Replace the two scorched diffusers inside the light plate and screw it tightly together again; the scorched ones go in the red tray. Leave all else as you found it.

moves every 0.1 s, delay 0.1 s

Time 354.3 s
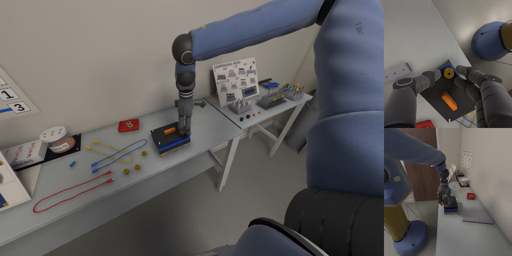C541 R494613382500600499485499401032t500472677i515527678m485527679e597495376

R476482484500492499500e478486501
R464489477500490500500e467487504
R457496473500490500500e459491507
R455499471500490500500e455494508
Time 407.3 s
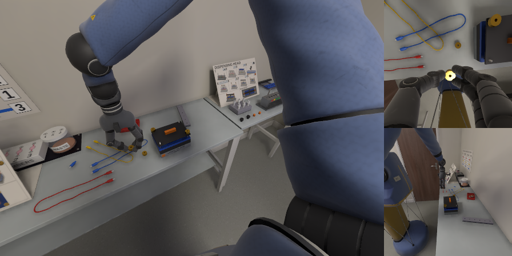C541 R438608347499600500592501538012t500483676i515518678m485519678e530465364

R530499516500468499500e527494499
R530499515500468499500e528494499
R530498515500468500500e528495498
R529498515501468500500e532504505
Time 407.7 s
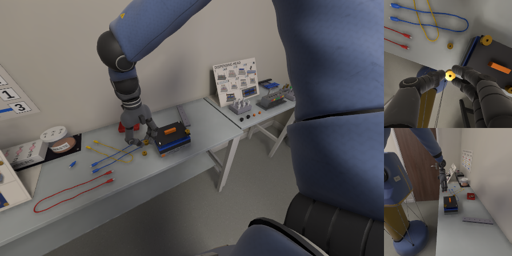C541 R452608354500600499563501578012t500483676i515518678m485519678e543462363

R529500515501470499500e534514513
R527502514500473499500e533519515
R517502509500479499500e524519515
R507501503500486499500e510513510
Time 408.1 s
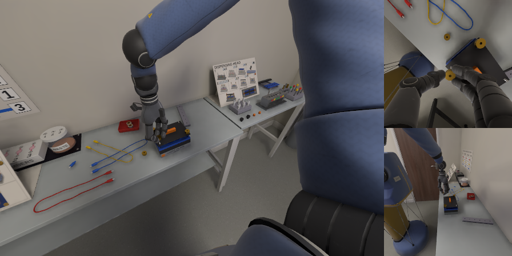C541 R464608361500600499524501597012t500483676i515518678m485519678e557466366

R500501499501493499500
hold
hold
hold
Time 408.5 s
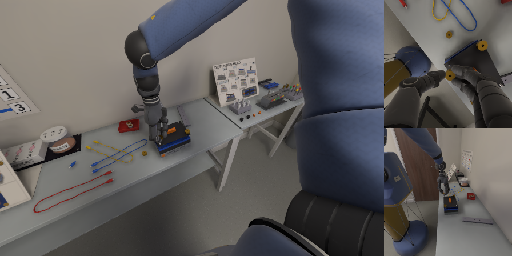C541 R465609362500600500515500599012t500483676i515518678m485519678e560468368

hold
hold
hold
hold
R498500498
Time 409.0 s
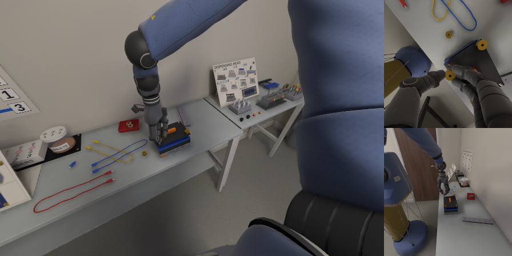C541 R465609362500600500515500599012t500483676i515518678m485519678e559468368

R497502499
R497503499
R497503499
R497503499
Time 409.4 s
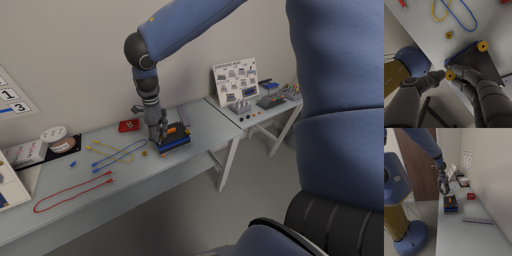C541 R464610362500600500515500599012t500483676i515518678m485519678e558469369

R496503499
R497503499
R497503498
R498503498
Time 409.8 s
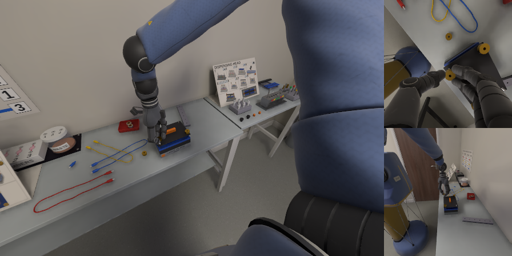C541 R463612362501600500515500599012t500483676i515518678m485519678e556470370

R499503499
R499503499
R499502499
R500502499
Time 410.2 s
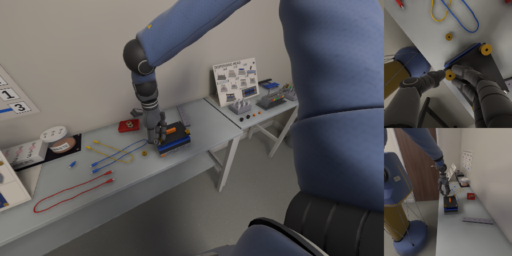C541 R462614362500600500515500599012t500483676i515518678m485519678e555472371

R500503499
R500503499
R499502499
R499502499
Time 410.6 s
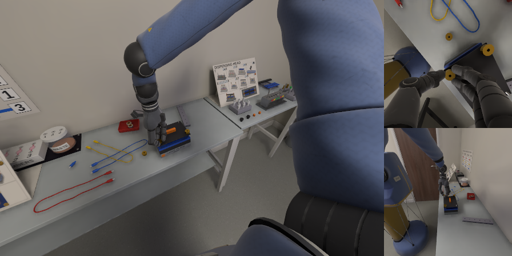C541 R462616362500600500515500599012t500483676i515517678m485519678e555473372

R500498499
hold
hold
hold
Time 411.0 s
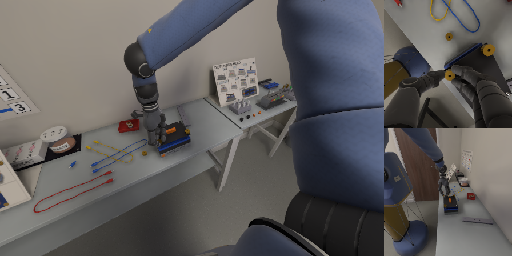C541 R462616362500600500515500599012t500483676i515517677m485518678e555473372

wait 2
R499498499500501500500t500512496i500493497
R499498499500505500500
R499499499500521500500t500511496m500490496
R498499499500538500500t500510496i500494498m500491496e504509506
R498498499500545501500
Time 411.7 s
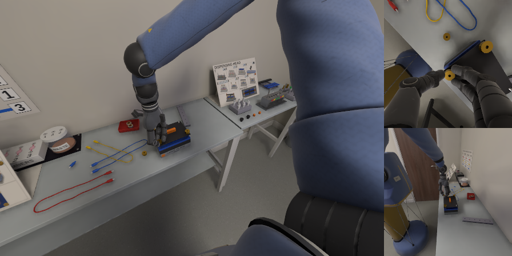C541 R462616362501600500529500596012t500482677i515516677m485518678e555474373

R498498499500546500500i500495498m500491497e505510507
R499499500500547500500
R498499499501547500500e503510506
R499499500501546500500
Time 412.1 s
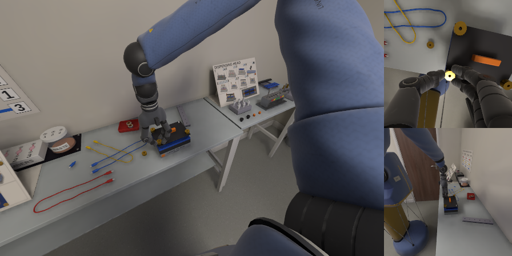C541 R461616363500600499585500553013t500483677i515517677m485519678e557478375

R499499500500546500500i500494498e504509506
R499499500500546500500
R500499500500546500500
R500499500500547500500e505510505
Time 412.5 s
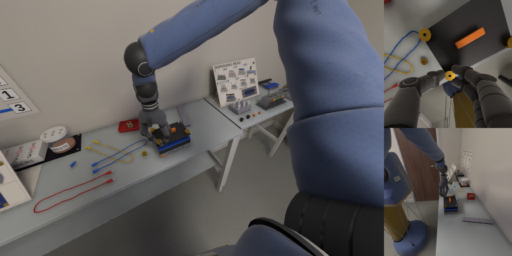C541 R461616363500600500599500485013t500483677i515517677m485519678e558482377

R500499499500547500500
R500499499500546500500e504509504
R500499499500546500500
R500498499500547500500
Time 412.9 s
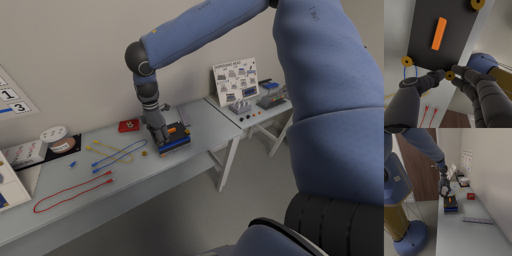C541 R462616364500600500564500423013t500483677i515517677m485519678e560485379

R500499498500547500500e504509505
R500499498500546500500
R500499498501546500500e503508504
R500499498500547500500
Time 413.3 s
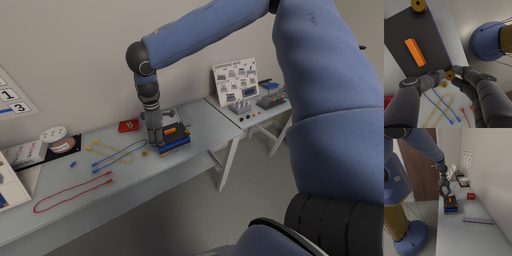C541 R462616364499600500498500400013t500483677i515517677m485518678e562489381

R500499498500547500500e503509504
R500499498500546500500
R500499497500546500500e502508503
R499499497500546500500
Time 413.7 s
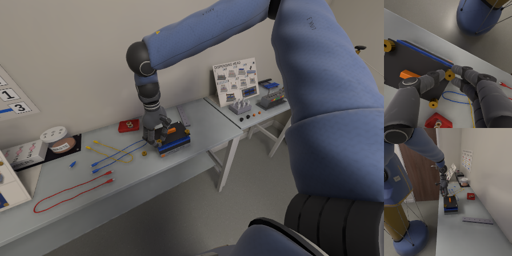C541 R463616364500600500432500426013t500482677i515517677m485518678e563492382

R499499497500546500500e502508503
R499499497500547500500
R499499497500547500500e501508503
R499499497500546500500
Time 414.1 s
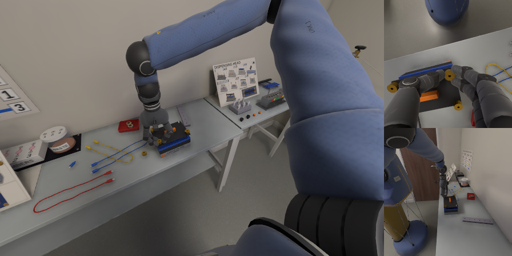C541 R463616363500600500401500489013t500482677i515517677m485518678e563495384

R499499497500546500500
R498499498500547500500e501507503
R498499498500542500500t500507498i500496499m500494498
R499499498500524500500t500502500i500499500m500498500
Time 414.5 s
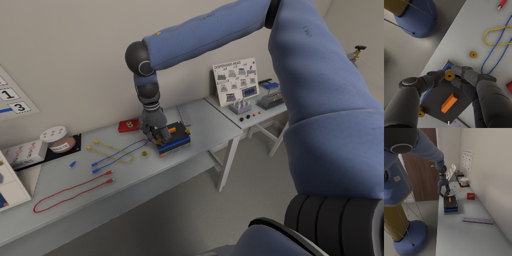C541 R463616362500600500418500557013t500482677i515517677m485518678e563497385

R499499498500506500500t500499500i500501500m500501500
R500497498500498500500t500498500i500502500m500502500
R500496499500493500500t500497500i500504500m500503500
R500497499500477500500t500496500i500504500m500504500
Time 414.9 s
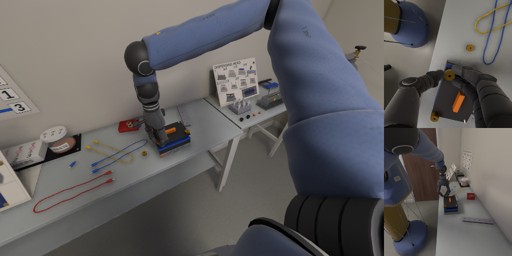C541 R463616362500600500431500572016t500480677i515518678m485520678e563498385

R500498500500460500500e501496498
R500499500500454500500t500497500m500501500
R500499500500454500500t500498499e501494497
R500499501500453500500i500501500
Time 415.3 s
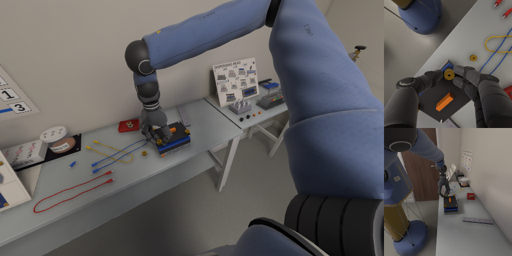C541 R463615363500600500404500529024t500476677i515522678m485523678e564496384

R499498501501453500500
R499499500501453500500e500494497
R499499500500453500500
R499498500500454500500e500494497
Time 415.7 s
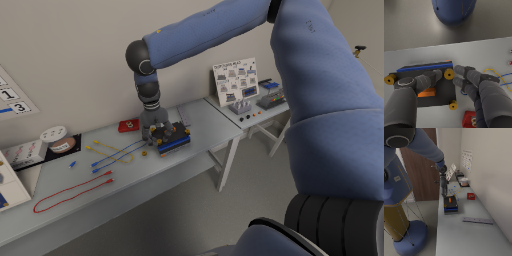C541 R463615363500600500409500458025t500475676i515523678m485523678e563493383

R499498500500454500500
R498499499500453500500
R498499499500453500500e497495497
R498499499501454500500
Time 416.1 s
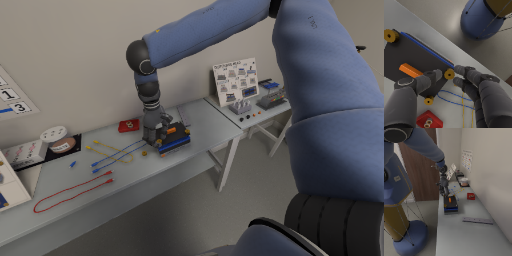C541 R463615364500600500460499408025t500475676i515523678m485523678e563491382

R498498499501454500500e496493496
R498498499500453500500
R498498498500453500500e498495497
R498499498500453500500
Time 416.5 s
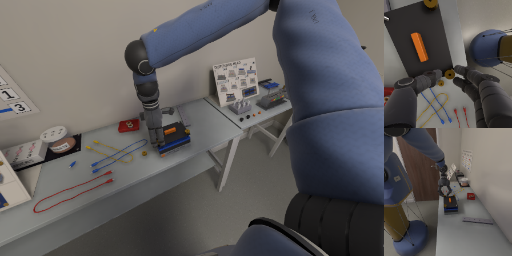C541 R462615364500600500530500405025t500475676i515523678m485523678e561487380

R498499498500454500500e497494497
R498499497500454500500
R498499497500453500500e498493496
R499499497500453500500
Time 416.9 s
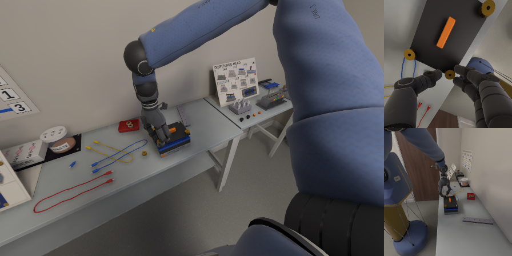C541 R461615364500600500581500441025t500475676i515523678m485523678e559483378

R500498497500454500500
R500498497500454500500e500493497
R500499497500453500500
R500499497500453500500e498492495
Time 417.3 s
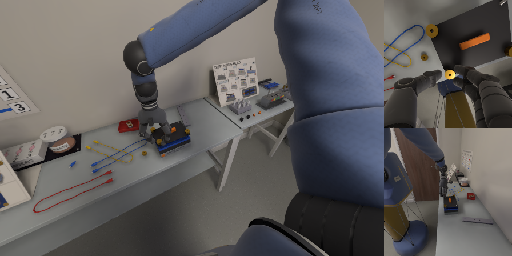C541 R461615363500600499598500518025t500475676i515523678m485523678e558480376

R500499497500453500500
R500498498500454500500
R501498498500454500500e499493496
R501499498500453500500
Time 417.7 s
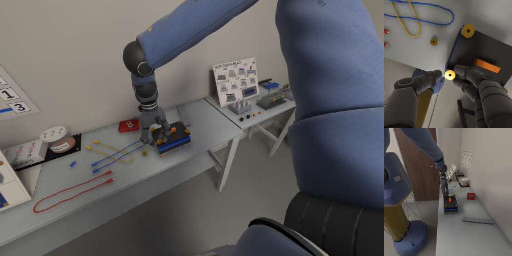C541 R462615362500600500562500579025t500475676i515523678m485523678e556476374

R501499498500453500500e499493495
R501499499500453500500
R501498499500456500500e499493495
R501498499500472500500
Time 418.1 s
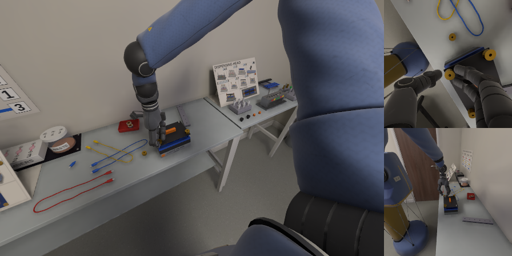C541 R462615362500600500494500600025t500475676i515523678m485523678e555472371

R499498499500490500500
hold
hold
R500500499500501500500t500503500i500497500m500496500
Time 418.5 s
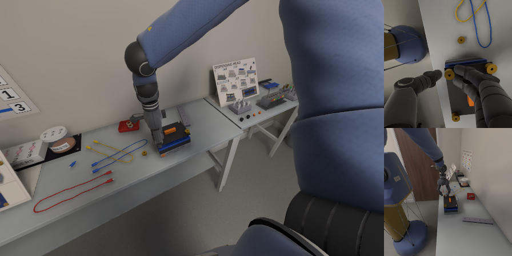C541 R463615362500600500469500595025t500475676i515523678m485523678e555470370

R499501499500502500500t500504500i500495500m500494500
R499501499500503500500t500504500
Rt500504500i500495500m500494499
R499499499500502500500t500504500i500495500m500499499
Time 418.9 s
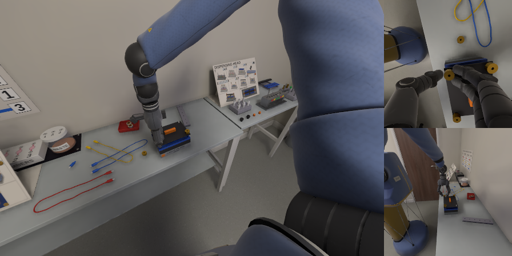C541 R462616362500600500471500596019t500478676i515520678m485519679e554471370

R499499498500506500500t500499500i500495500
R499499498501521500500t500501499i500499499m500498499
R499499499501538500500t500505498i500498498m500494498e503508506
R499499499500545500500t500508497i500496498m500492498
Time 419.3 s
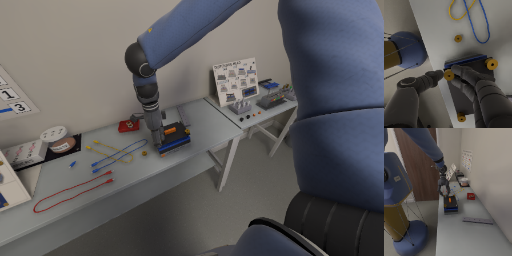C541 R462616362500600500487500599016t500479677i515516678m485519678e555472371

R499499499500547500500t500509497i500495498m500491497e504510507
R499499499500547500500t500509497i500494498m500491497
R499498498500547500500e504510506
R499499499500546500500
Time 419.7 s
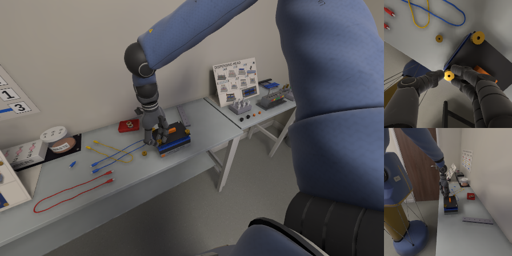C541 R462616363500600500555500583013t500481676i515515677m485518678e556476374

R499499499500546500500e504510506
R499498499500547500500
R499499499501547500500
R499499499501546500500e503509505
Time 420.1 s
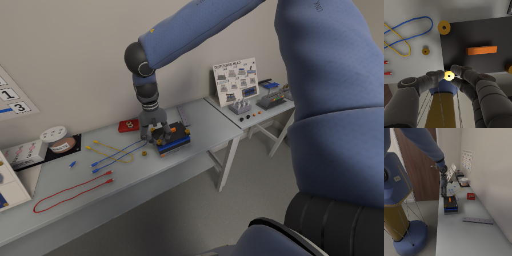C541 R462616363500600499597500526013t500481676i515515677m485518678e558480376

R499499499500546500500
R499499499500546500500e504509505
R499499499500547500500
R499499498500547500500e504510505
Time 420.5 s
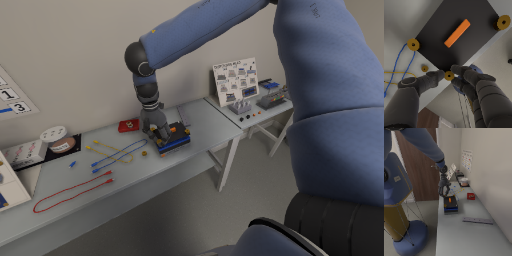C541 R462616363500600500590500457013t500481676i515515677m485518678e559483378

R500499498500547500500
R500499498500546500500e504509505
R499499498500546500500
R499499498500547500500
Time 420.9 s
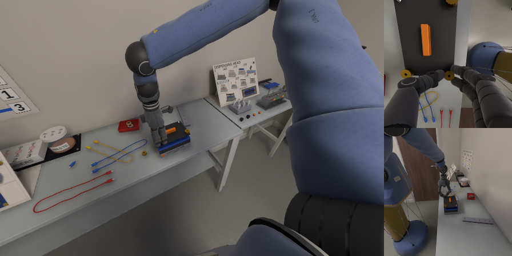C541 R462616364500600500539500408013t500481676i515515677m485518678e561487380

R499499498500547500500e504509504
R499499498501546500500
R499499498501546500500e503508504
R499499498500547500500
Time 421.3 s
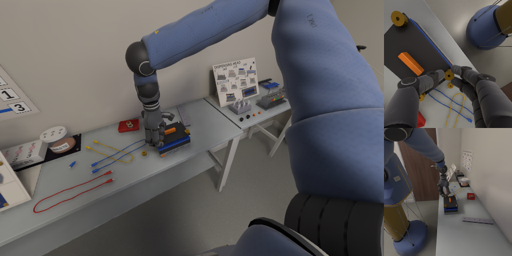C541 R463616363500600500468500405013t500481676i515515677m485518678e562490381

R499499498500547500500e503509504
R499499498500546500500
R499499498500546500500e503509504
R499499498500547500500
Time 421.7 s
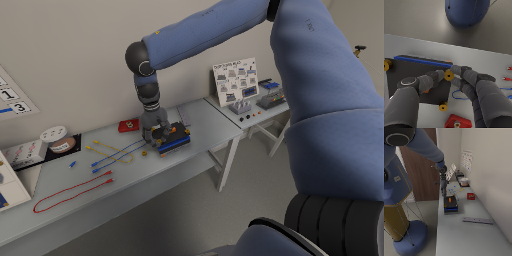C541 R463616363500600500418500442013t500481676i515515677m485517678e562493383

R499499498500547500500e502507503
R499499498500547500500
R499499498501546500500e502507503
R499499498501546500500
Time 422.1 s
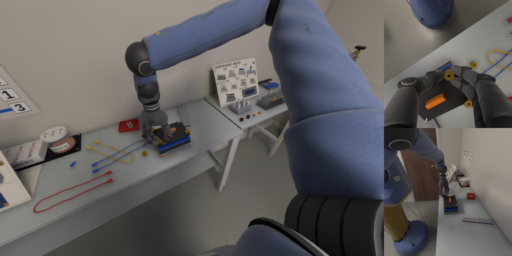C541 R463616363500600500402500520013t500481676i515515677m485518678e563496384

R499499498500545500500t500507497i500496499m500492498e502508503
R499499498500530500500t500503499i500498500m500497499
Rt500499500i500501500m500501500
R500498498500500500500t500498500i500502500m500502500
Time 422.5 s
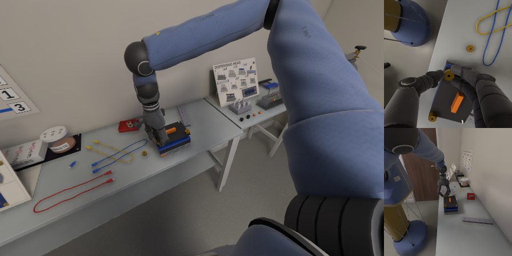C541 R463616362500600500431500572013t500481676i515515677m485518678e563498385

R500497499500496500500t500497500i500503500m500503500
R500497499500482500500t500496500i500503500m500503500
R500497499500464500500t500498500e502496498
R500498500500455500500
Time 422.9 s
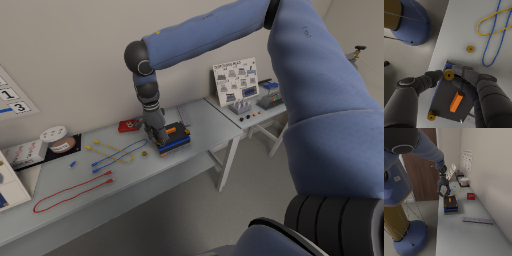C541 R463616362500600500423500564020t500478676i515518678m485521678e563498385

R500499500500454500500i500503500e501494497
R500499500500453500500t500499500i500503500
R499498500500453500500i500503500
R499499500500454500500e500496498
